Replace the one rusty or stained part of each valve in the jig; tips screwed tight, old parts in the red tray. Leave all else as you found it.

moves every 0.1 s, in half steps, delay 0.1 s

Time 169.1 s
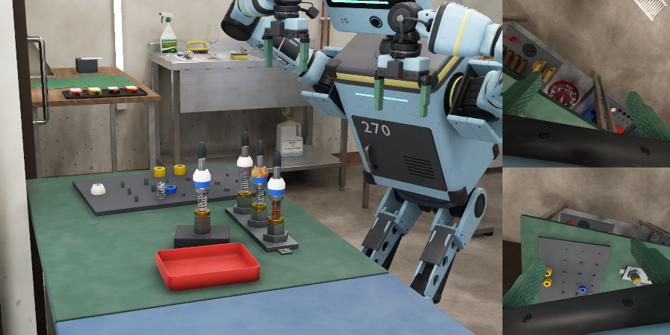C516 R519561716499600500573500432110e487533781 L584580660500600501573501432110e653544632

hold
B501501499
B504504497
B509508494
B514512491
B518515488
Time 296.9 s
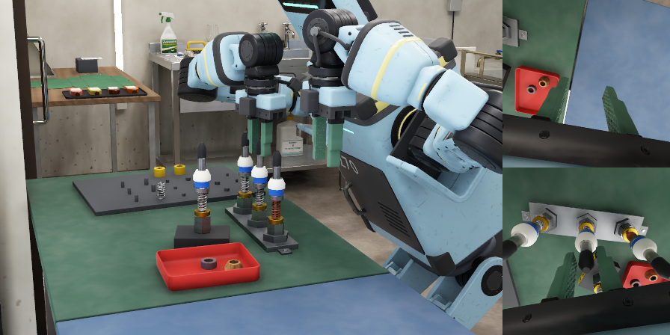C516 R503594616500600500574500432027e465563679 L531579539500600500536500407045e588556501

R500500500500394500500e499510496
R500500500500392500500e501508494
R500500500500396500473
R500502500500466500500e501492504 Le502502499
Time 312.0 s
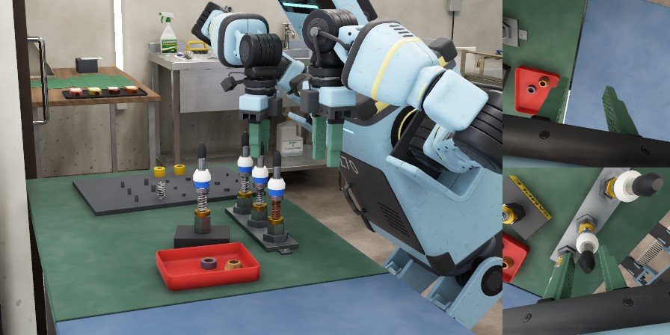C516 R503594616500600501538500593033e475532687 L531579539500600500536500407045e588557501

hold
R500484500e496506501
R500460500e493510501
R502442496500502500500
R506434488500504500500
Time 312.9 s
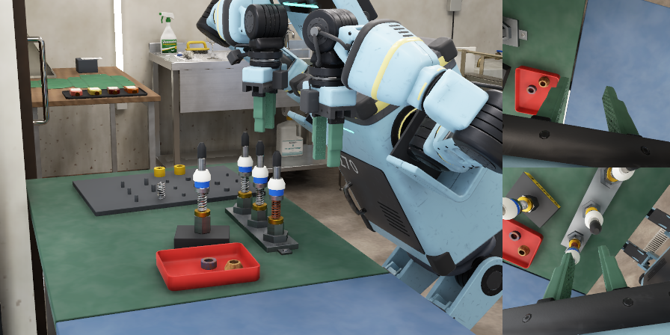C516 R507579607500600500547500588033e479529682 L531579539500600500536500407045e588557501

R526504433498524501500
R519506449497518500500
R510506471497510500500
R504504489
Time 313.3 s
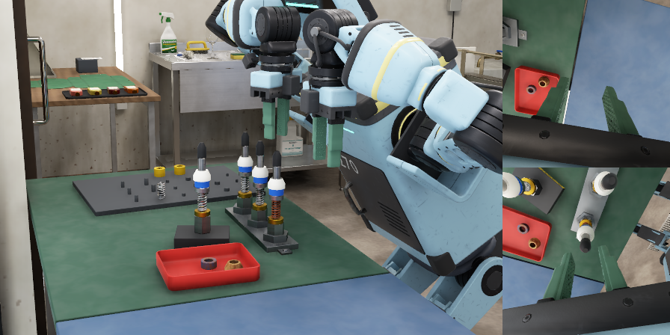C516 R512580594500600500560500580033e485527668 L531579539500600500536500407045e588557501

R502500499500500500500
hold
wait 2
R498502501
hold
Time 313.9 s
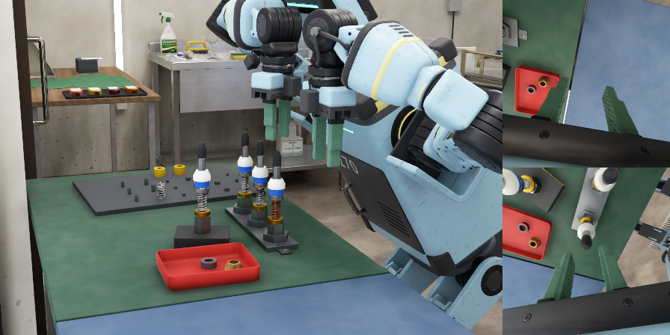C516 R512580594500600500560500580033e486527667 L531579539500600500536500407045e588557501

R500502500
R500502500
hold
hold
R500520500500516500500
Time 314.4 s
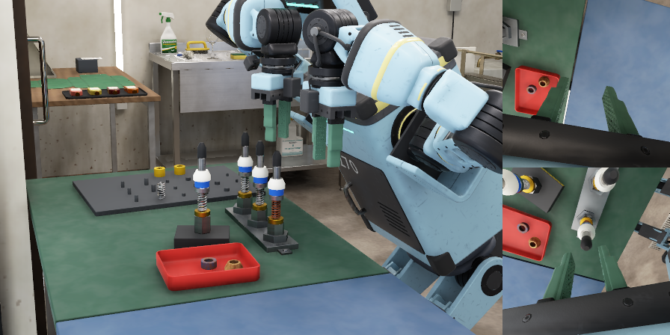C516 R512581594500600500560500580033e486528667 L531579539500600500536500407045e588557501

R500540500500530500500
R500548500500526500500
R500548500500516500500
R502538499500508500500
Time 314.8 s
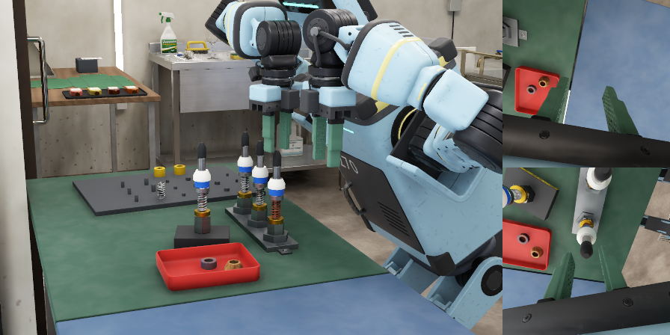C516 R512588594500600500572500570033e485528667 L531579539500600500536500407045e588557501

R500526500
R500512500
hold
hold
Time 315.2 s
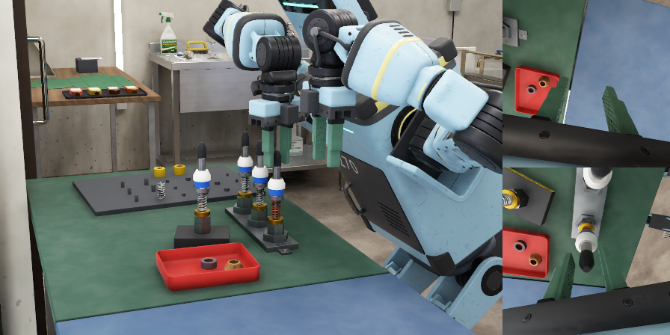C516 R512594594500600500574500567033e484530666 L531579539500600500536500407045e588557501

R500500500500500500468
hold
hold
hold
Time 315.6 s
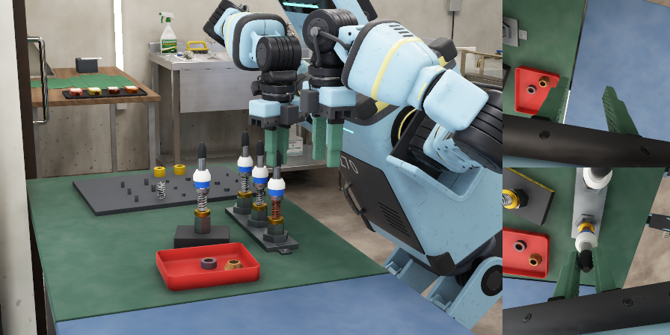C516 R512594594500600500574500567017e484530666 L531579539500600500536500407045e588557501

hold
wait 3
R500500500500454500500
R500500500500408500500
R500502500500392500500
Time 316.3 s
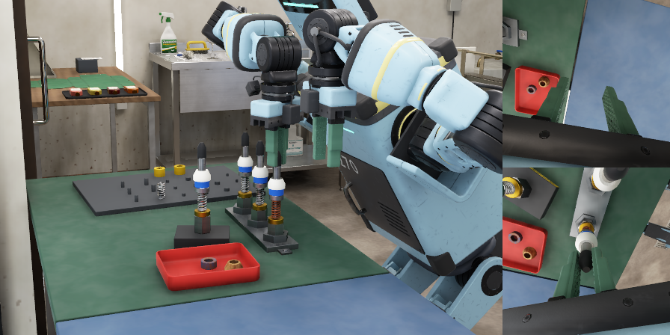C516 R512594594500600500557500582017e483531666 L531579539500600500536500407045e588557501

R501502502500390500500
R501502502500390500500
R501502502500390500500
R501502502500390500500
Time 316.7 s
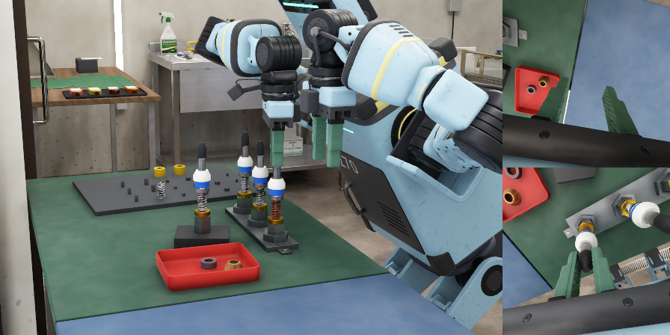C516 R512594594500600499478501597017e479539664 L531579539500600500536500407045e588557501

R501502502501390502500
R500502500501390502500
R500502500502390499500e493528491
R501502502502390499500
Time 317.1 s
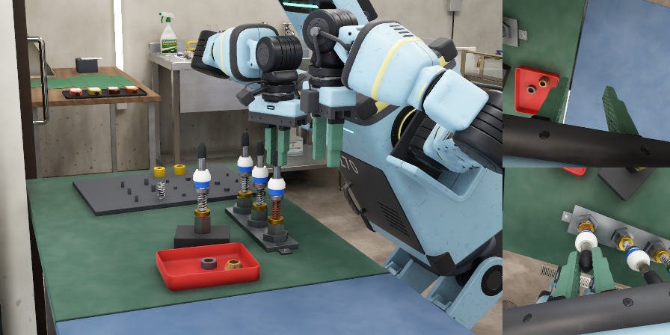C516 R512593594500600499413500550017e476547662 L531579539500600500536500407045e588557501

R501504502501388502500
R501504502501388502500
R501504502500390500500
R500504500500390500500
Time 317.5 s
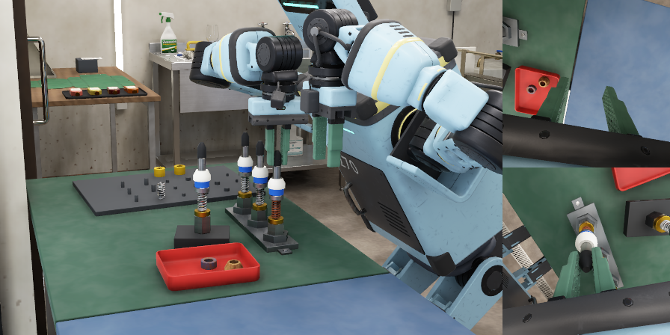C516 R512593594500600499405500469017e475552661 L531579539500600500536500407045e588557501

R500504500500390500500
R500504500503390500500
R501504502501390502500
R501504502500392500500e499508498
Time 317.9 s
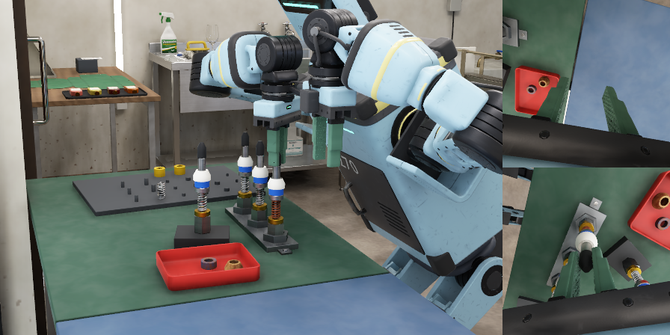C516 R512593594500600500458500409017e474558659 L531579539500600500536500407045e588557501

R498504501500394500500e501488504
R500504500502392499500
R500504500502392499500
R500504500500392500500e502496499
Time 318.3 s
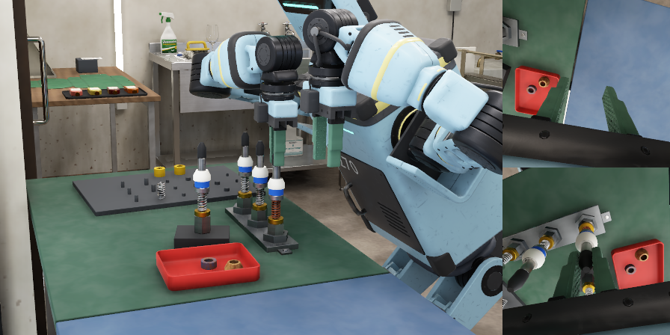C516 R512593594500600500537500407017e474558659 L531579539500600500536500407045e588557501

R501504502500394500500e499490506
R501504502500396500500
R500504500500394500500e500500500
R500504500502392499500e501492502
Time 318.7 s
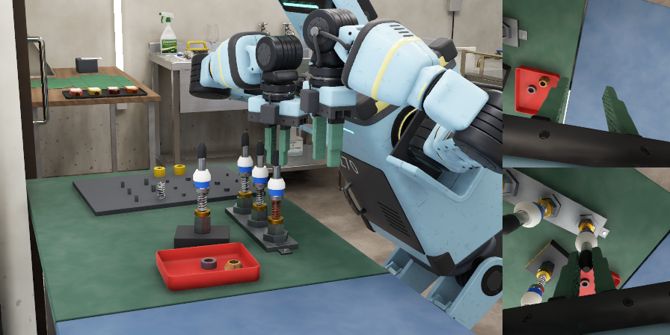C516 R512593594500600499592500462017e474559659 L531579539500600500536500407045e588557501

R500504500502392499500
R501504502500424500500
R501504502500468500500
hold
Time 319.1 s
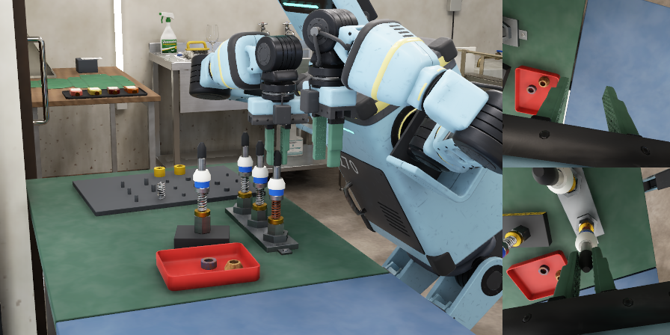C516 R512593594500600499597500524017e474559658 L531579539500600500536500407045e588557501

hold
R500500500500500500500
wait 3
R500502500502548499511e505466509
R500502500502594499500
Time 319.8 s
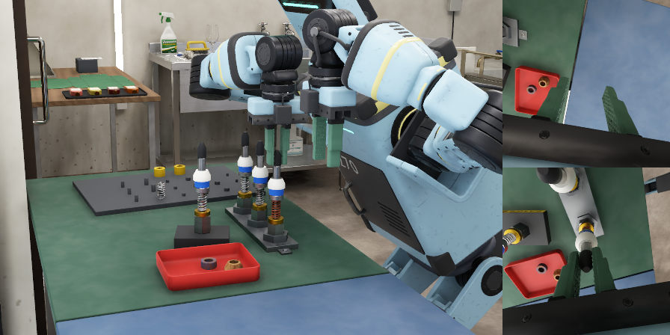C516 R512593594500600499597500526017e474559658 L531579539500600500536500407045e588557501

R500502500500610500500e506464511
R500500500500612500500
R500500500500612500500
R500500500500610500500e507470509
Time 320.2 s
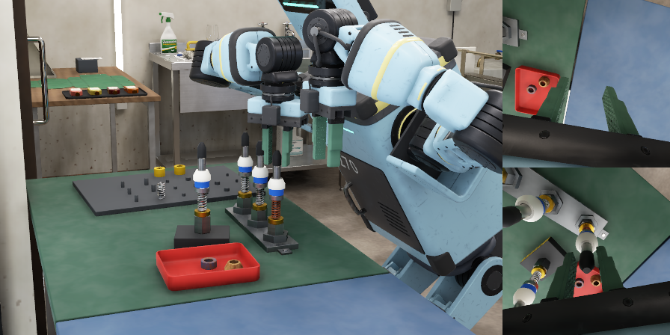C516 R512593594500600500588500452028e475551661 L531579539500600500536500407045e588557501

R500500500500610500500
R500498500500612500500
R500498500499610498500
R500500500500608500500
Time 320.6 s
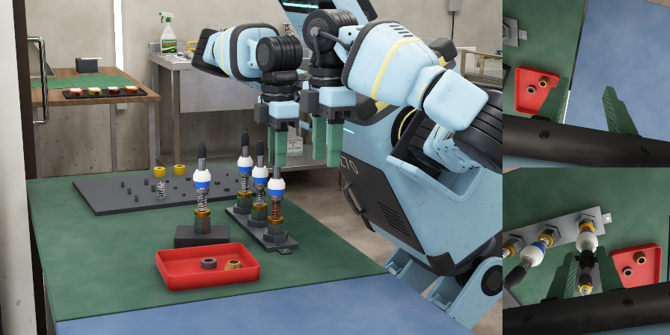C516 R512593594500600500523500403028e477545663 L531579539500600500536500407045e588557501

R500500500500608500500
R500500500500610500500
R500500500500610500500
R500498500500612500500
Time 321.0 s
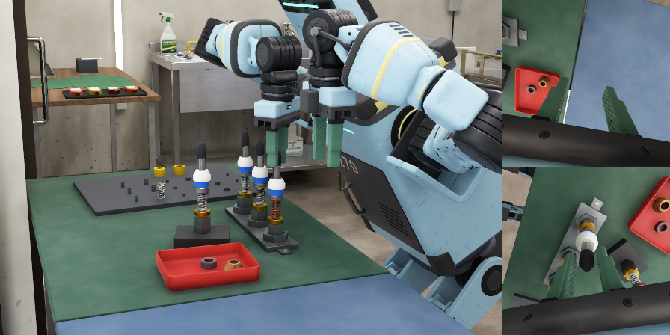C516 R512594594500600500445500417028e479539664 L531579539500600500536500407045e588557501

R499498498500612500500e520462509
R500498500500610500500
R500500500500610500500
R500500500500610500500
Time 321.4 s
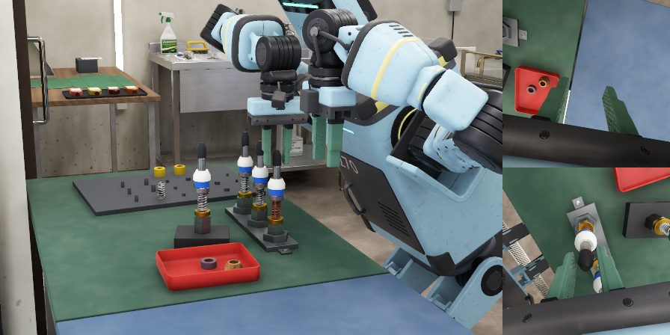C516 R512593594500600500401500485028e483532666 L531579539500600500536500407045e588557501

R500498500500612500500e531460506
R500498500500610500500
R500500500500610500500
R500500500500600500473
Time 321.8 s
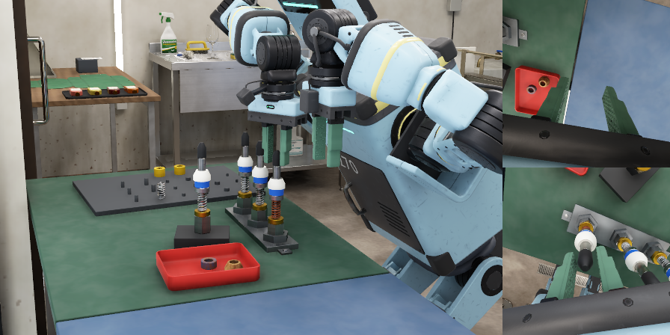C516 R512593594500600500423500564028e489524667 L531579539500600500536500407045e588557501

R500500500500526500500e490510500
R500500500500442500500e456546496
R498500501500398500500
R500500500500388500500
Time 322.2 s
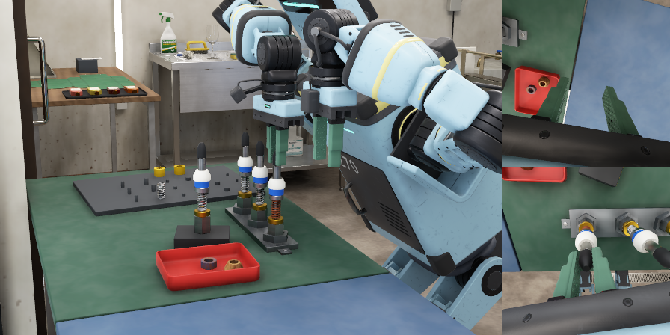C516 R512593594500600500437500578017e488525666 L531579539500600500536500407045e588557501

R500502500500388500500
R500502500500390500500
R500502500500390500500e481534495
R500502500500388500500
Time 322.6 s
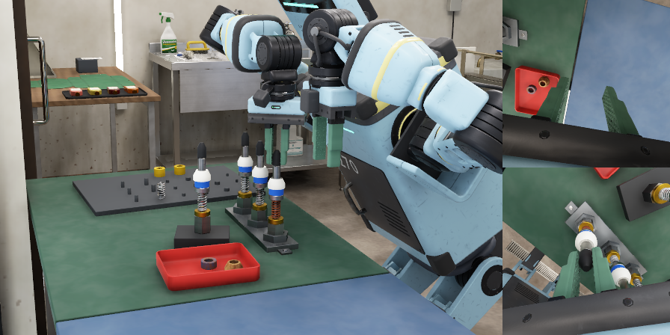C516 R512593594500600500400500506017e481535665 L531579539500600500536500407045e588557501

R500502500500388500500
R500502500500388500500
R501502502500390500500e487530493
R501502502500390500500
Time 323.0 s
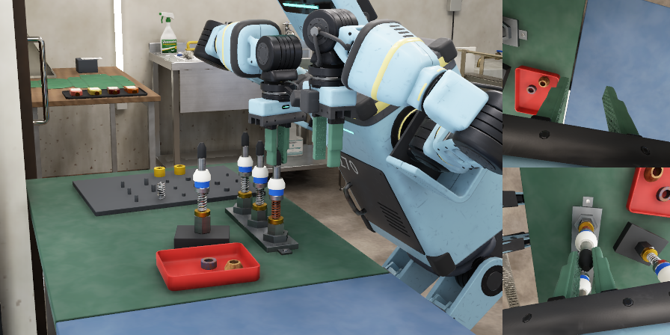C516 R512593594500600500429500429017e478542663 L531579539500600500536500407045e588557501

R500504500500388500500
R500504500502388499500
R500504500503388500500e495524491
R501504502500388500500
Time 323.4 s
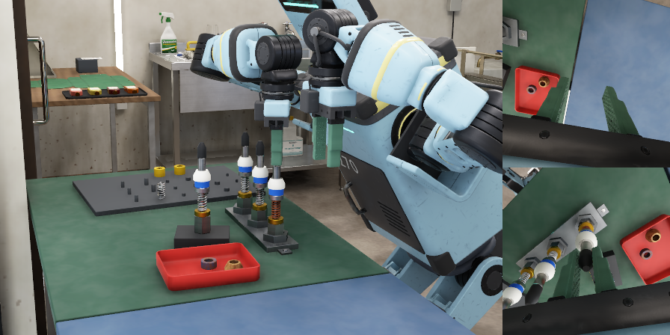C516 R512593594500600499505499400017e475549662 L531579539500600500536500407045e588556501

R501504502500390500500
R501504502501390502500
R500504500503388500500
R500504500502388499500
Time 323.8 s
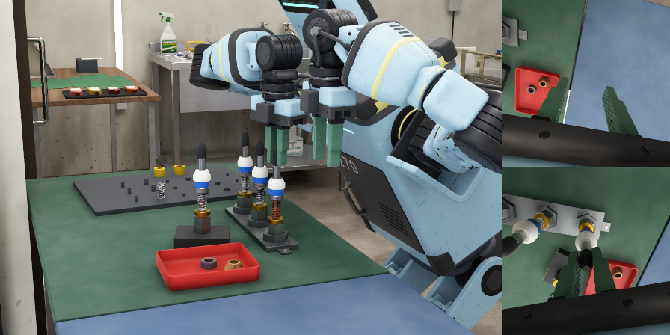C516 R512593594500600499577500436017e474554660 L531579539500600500536500407045e588557501

R501504502502388499500e499516493
R501504502501394502500
R501504502500430500500
hold
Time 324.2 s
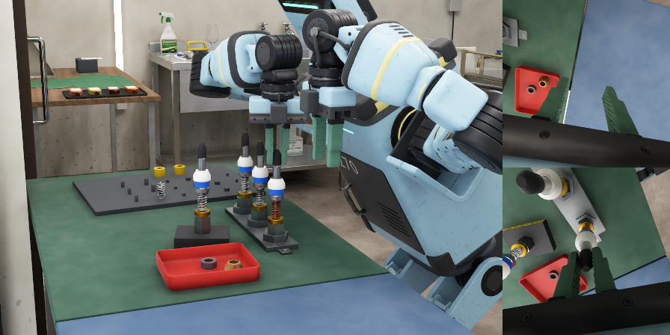C516 R512593594500600499599500514017e474559658 L531579539500600500536500407045e588557501

hold
R501504502503500500500
hold
R500500500500500500500
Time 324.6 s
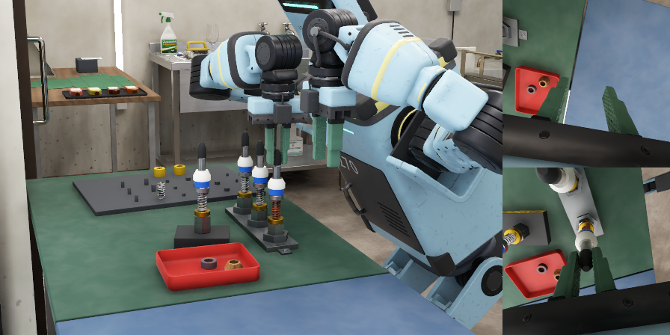C516 R512593594500600499597500525017e474559658 L531579539500600500536500407045e588557501

hold
hold
hold
R500502500500546500510e504462512
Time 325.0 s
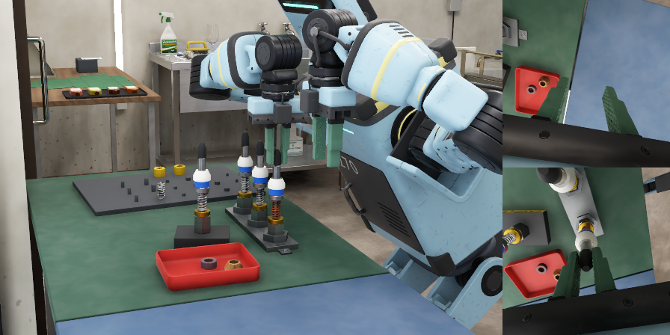C516 R512593594500600499597500526017e474559658 L531579539500600500536500407045e588557501

R500504500500594500500
R500502500500612500500
R500500500502612499500e506472508
R498500501502612499500
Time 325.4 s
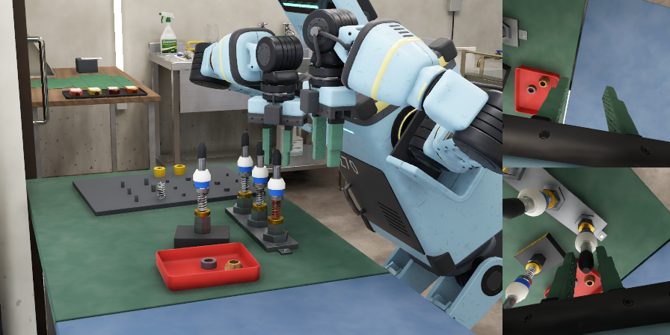C516 R512593594500600500592500461027e474553660 L531579539500600500536500407045e588557501

R500498500500610500500
R500498500498610501500
R500500500500612500500e510468510
R500500500500610500500e508476507
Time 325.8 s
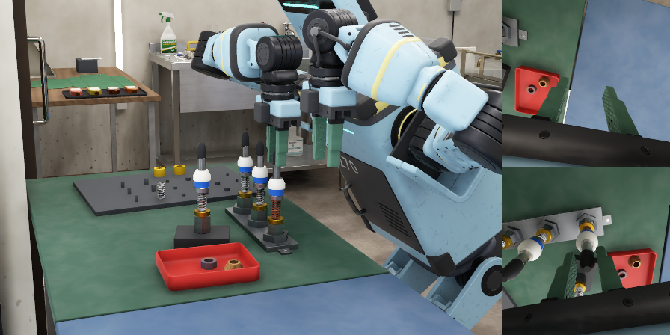C516 R512593594500600500533500406027e476547662 L531579539500600500536500407045e588557501

R500498500500608500500
R500500500500608500500
R500500500500610500500
R500498500499610498500e514466512
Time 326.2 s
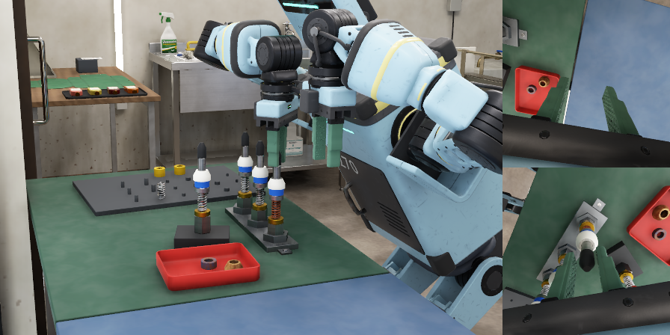C516 R512593594500600500454500411027e478541663 L530579539500600500536500407045e588557501

R500498500499610498500
R500500500500610500500
R500500500500612500500
R499500498500612500500e526460507
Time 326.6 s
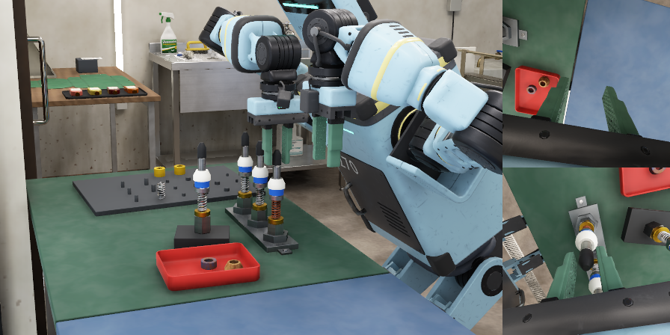C516 R512593594500600500403500475027e481534665 L531579539500600500536500407045e588557501

R500498500500610500500
R500498500500610500500
R500500500500600500473
R500500500500528500500
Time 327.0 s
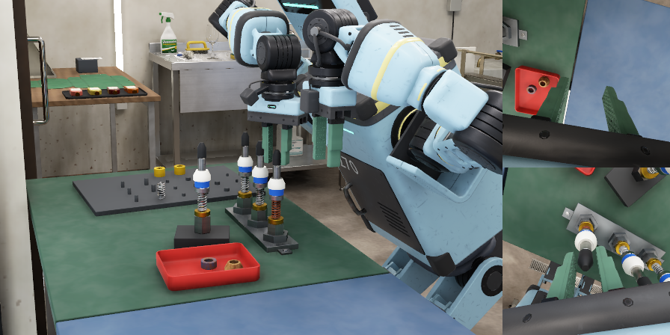C516 R512593594500600500416500554027e487526667 L531579539500600500536500407045e588557501

R500500500500442500500
R500500500500398500500
R500500500500388500500
R500502500500388500500
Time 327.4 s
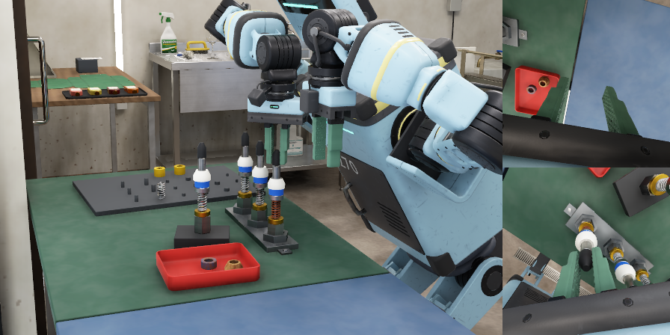C516 R512593594500600500401500516017e485529666 L530579539500600500536500407045e588557501

R500502500500388500500
R500502500500388500500
R500502500500390500500e484532492
R501502502500390500500
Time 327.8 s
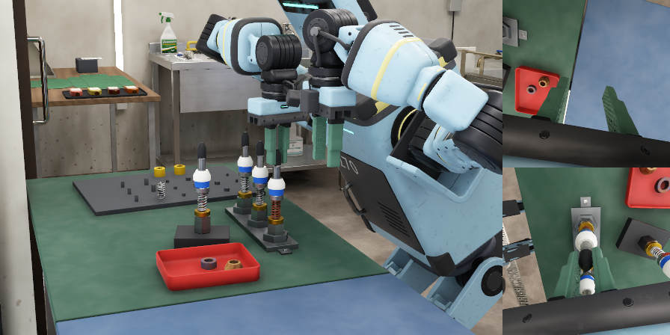C516 R512593594500600499422500437017e479538665 L531579539500600500536500407045e588557501

R501502502501390502500
R500502500501388502500
R500502500500388500500e491528492
R498502501500388500500
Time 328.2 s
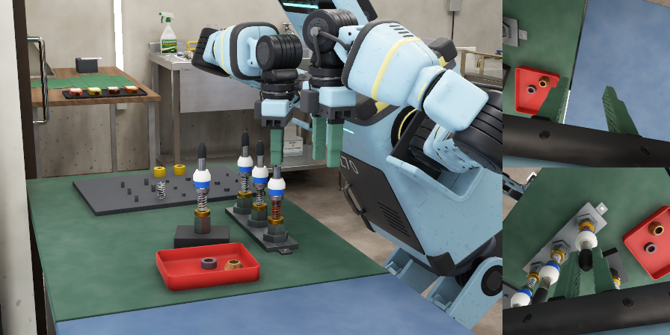C516 R512593594500600499495499400017e476545663 L531579539500600500536500407045e588557501

R501502502501388502500
R500504500501388502500
R500504500500388500500e497522490
R500504500500390500500
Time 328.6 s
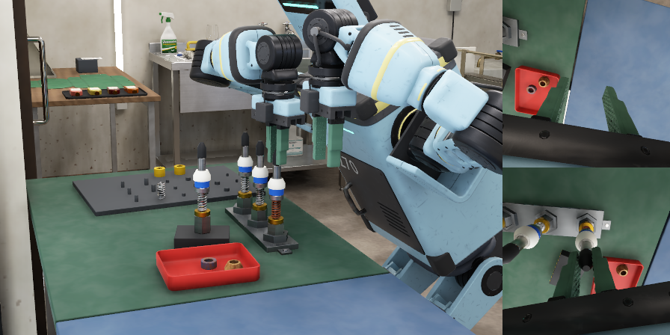C516 R512593594500600499571499429017e475551661 L531579539500600500536500407045e588557501

R501504502500390500500
R501504502500388500500
R500504500500392500500
R500504500501430502500
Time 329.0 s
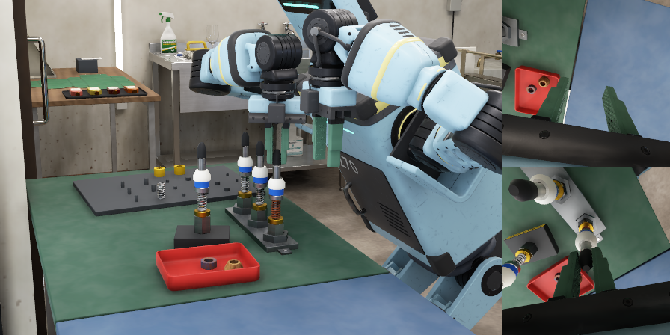C516 R512592594500600499600500504017e474557659 L531579539500600500536500407045e588557501

R500504500500474500500
hold
hold
R500500500500500500500
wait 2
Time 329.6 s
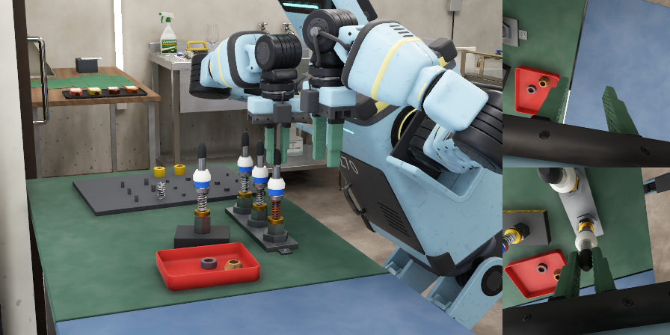C516 R512592594500600499597500526017e474559659 L531579539500600500536500407045e588557501

hold
R500502500500548500511e504464512
R500504500500594500500
R500502500500610500500e506466511
R500500500500610500500
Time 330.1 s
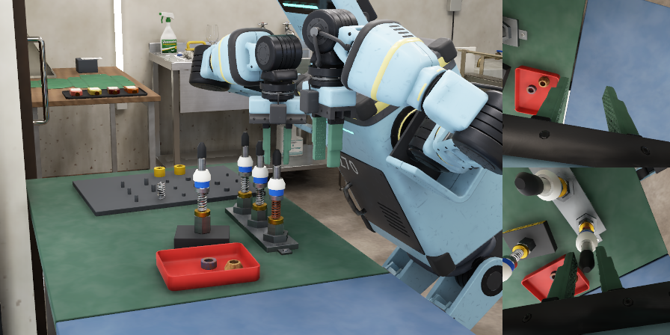C516 R512593594500600500600500492028e474554660 L531579539500600500536500407045e588557501

R500500500500610500500e507468509
R500500500500610500500
R500498500500610500500
R500498500499610498500
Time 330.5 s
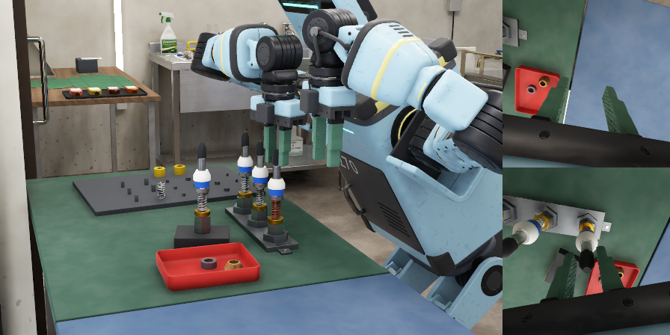C516 R512593594500600500561500421028e476547662 L531579539500600500536500407045e588557501

R500500500499608498500
R500500500500606500500
R500500500500606500500
R500498500500608500500
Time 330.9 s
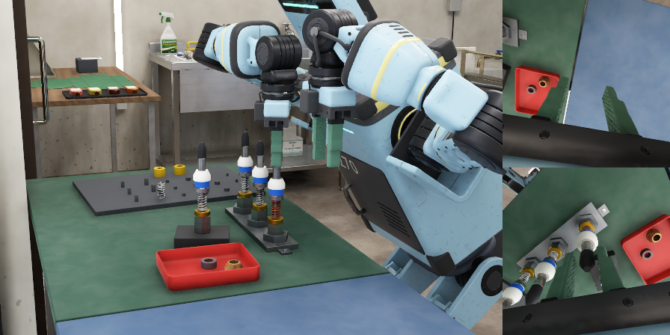C516 R512593594500600500484500401028e478542664 L530579539500600500536500407045e588557501

R500498500500610500500
R500500500500612500500e519464508
R500500500499612498500
R500498500499610498500
